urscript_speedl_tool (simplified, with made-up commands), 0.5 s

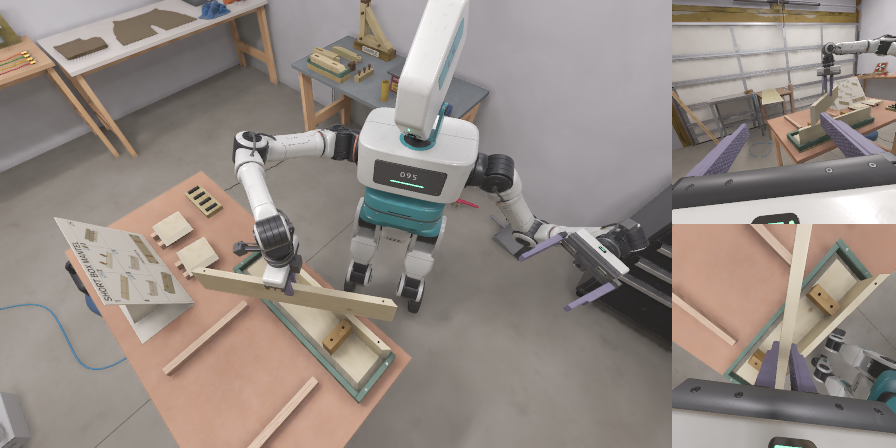R -140 764 351, 0 100 0, 18 0 98, 18. L 483 675 322, -91 7 -41, -41 -1 91, 128. Base. Camera 1015, -2 81 59, 100 2 0

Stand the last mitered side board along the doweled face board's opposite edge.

right: speedl(in_tool([0.023, -0.036, 0.009, 0.01, -0.01, 0.71]), a=5)
right: rq_move(255)
left: speedl(in_tool([0.000, 0.000, 0.000, 0.00, 0.00, 0.00]), a=5)
left: rq_move(0)
set_base([0.000, 0.000, 0.000])
